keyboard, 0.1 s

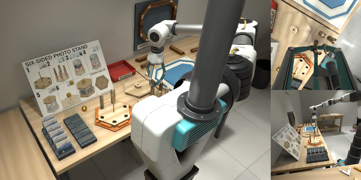R 116 808 1015, 0 100 0, 57 0 -82, 11, tips 0 -13 199, 9 6 199, -10 6 199. Camera 937, 2 64 77, 100 -3 0

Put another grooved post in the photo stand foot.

> a17 r8 s17 e2 j1 x11
